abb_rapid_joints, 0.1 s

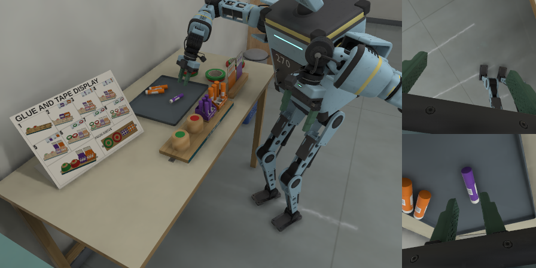R joints 122 73 -116 121 67 -58 35, 474 -350 91, 40 5 -91, -33 94 -9, 31. L joints 125 73 -78 125 99 -102 -134, 395 341 285, 20 1 -98, -12 -99 -3, 110. Torso joints 458. Base. Camera 979 865 833, -34 -69 -64, -89 46 -3
T_ROB_R: MoveAbsJ [122.1,72.9,-116.1,121.2,67.3,-58.3,34.9], vmax, fine, tool0;
T_ROB_R: g_MoveTo 30.6;
T_ROB_L: MoveAbsJ [124.8,72.9,-78.2,124.9,99.0,-101.7,-134.0], vmax, fine, tool0;
T_ROB_L: g_MoveTo 109.7;
Set_torso [458.0];
Set_base [0.0,0.0,0.0];

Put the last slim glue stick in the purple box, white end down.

T_ROB_R: MoveAbsJ [118.9,75.4,-116.5,119.1,68.6,-51.5,31.1], vmax, fine, tool0;
T_ROB_L: MoveAbsJ [124.8,73.0,-78.2,124.9,99.0,-101.8,-134.1], vmax, fine, tool0;
Set_base [0.0,0.2,0.0];
